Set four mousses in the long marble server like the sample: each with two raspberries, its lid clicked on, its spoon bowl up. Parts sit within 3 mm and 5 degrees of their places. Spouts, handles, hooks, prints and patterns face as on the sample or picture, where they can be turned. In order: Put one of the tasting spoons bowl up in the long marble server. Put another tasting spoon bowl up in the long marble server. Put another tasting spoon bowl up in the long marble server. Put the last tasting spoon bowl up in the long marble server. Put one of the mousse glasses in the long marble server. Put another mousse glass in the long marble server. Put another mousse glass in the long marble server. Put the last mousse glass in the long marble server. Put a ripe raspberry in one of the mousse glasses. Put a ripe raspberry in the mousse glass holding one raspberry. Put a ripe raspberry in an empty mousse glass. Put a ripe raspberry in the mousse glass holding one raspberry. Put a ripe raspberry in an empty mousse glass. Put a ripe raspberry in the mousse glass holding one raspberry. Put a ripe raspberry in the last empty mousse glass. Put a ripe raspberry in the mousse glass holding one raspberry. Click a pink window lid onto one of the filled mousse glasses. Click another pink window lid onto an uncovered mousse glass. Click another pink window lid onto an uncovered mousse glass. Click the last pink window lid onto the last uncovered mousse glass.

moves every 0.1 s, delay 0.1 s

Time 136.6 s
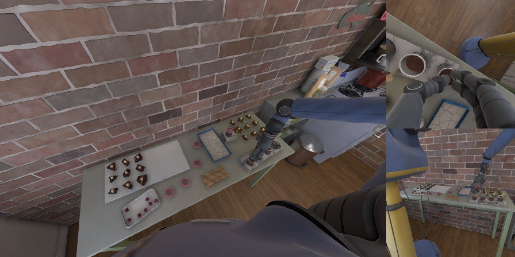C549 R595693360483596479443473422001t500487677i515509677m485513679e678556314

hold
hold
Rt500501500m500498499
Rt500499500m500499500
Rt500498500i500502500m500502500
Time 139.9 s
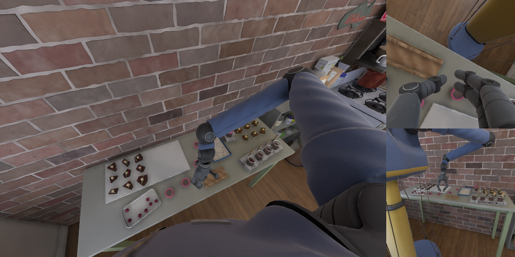C549 R507697321495599486435486425015t500480677i515517678m485518678e601574379

R451503477501501498500e430514513
R451503477501501498500e430513508
R449504476502501498500e428512505
R447504475e427512499
R446504475501501499500e430511495
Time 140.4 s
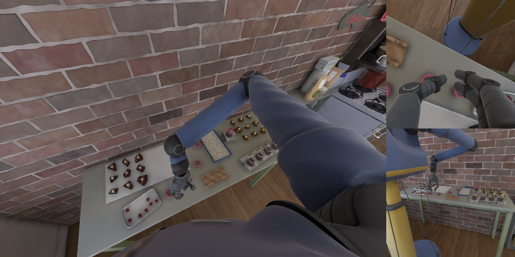C549 R483699310497599489434490426015t500480677i515517678m485518678e558582386

R445503474501502498500
R446503473502502498500
R446504473502501498500
R449504474
R453504477502501499500e447504481
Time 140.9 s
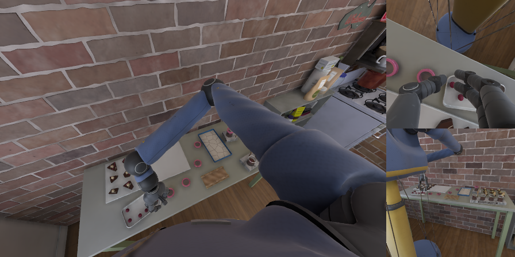C549 R451702294502600491431495428015t500480677i515517678m485518678e518588379

R466506483e457494485
R479509489e470487491
R490507495e486489497
Re497495500
hold
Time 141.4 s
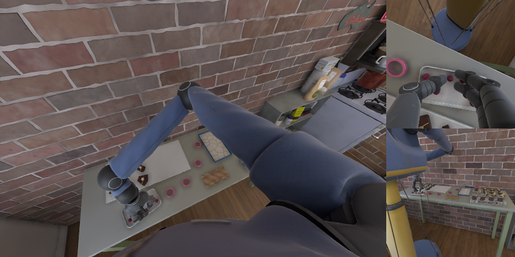C549 R436706287503600493431497428015t500480677i515517678m485518678e497585372

R501499500500500500500
hold
hold
hold
hold
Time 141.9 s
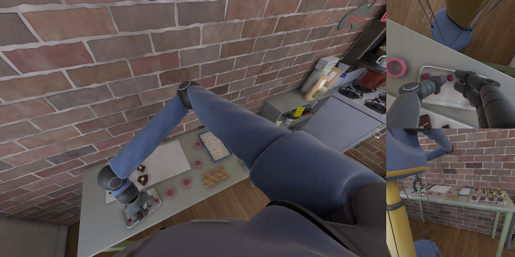C549 R435706287503600493431497428015t500480677i515517678m485518678e496585372

hold
R501500499
hold
hold
R499504499500504500500
R498509499500508500500
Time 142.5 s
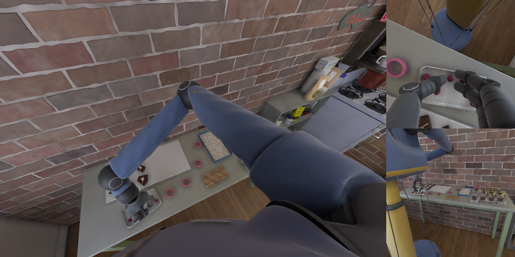C549 R436706287503600493431497428015t500480677i515517678m485518678e497585372

R499512499500507500500
R500512499500504500500
R500508499
hold
hold
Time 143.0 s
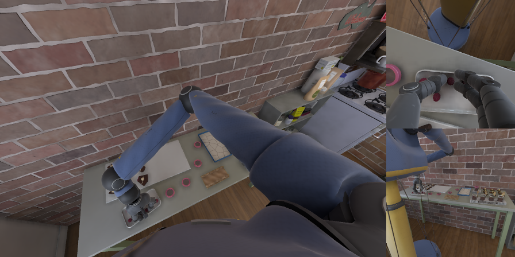C549 R435712287502600492424497435015t500480677i515517678m485518678e498590371

hold
Rt500506499i500495500m500496500
hold
Rt500505500m500496500
Rt500504500i500495500m500496500
Rt500504500i500495500m500496500
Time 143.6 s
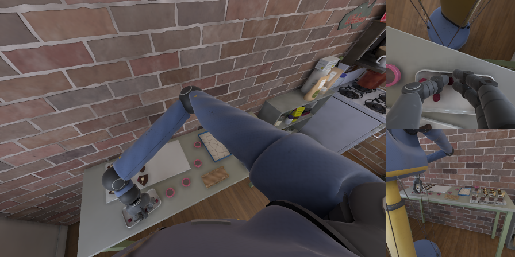C549 R435712287502600492424497435006t500485676i515514678m485515678e498590371

Rt500499500i500495500m500501500
Rt500501499i500500499m500499499
Rt500502499i500501499m500498499
hold
hold
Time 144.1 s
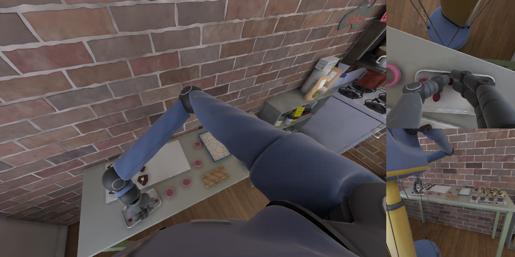C549 R435712287502600492424497435002t500487676i515509677m485514678e498590371

R504489501
R511479504501499499500
R527479512501498499500
R543482520501496499500m500497499e536477520
R552483524501496498500
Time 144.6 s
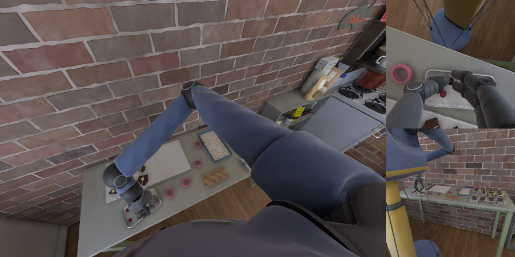C549 R442705290503600493425498434002t500487676i515510677m485514678e503585375

R555484525501496498500
R555485524501496497500
R555486525502496497500e549477515
R554489525502495497500e553478514
R555492524501495497500e557482510
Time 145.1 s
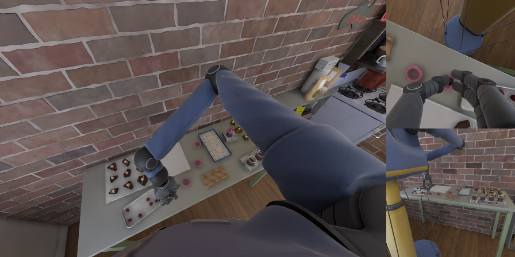C549 R471697304506600496430501428002t500487676i515510677m485514678e528573385

R555494523501496497500e560486507
R556496524501496497500e564487504
R557498525502496498500e568485501
R556497524502496498500
R556497523501496497500
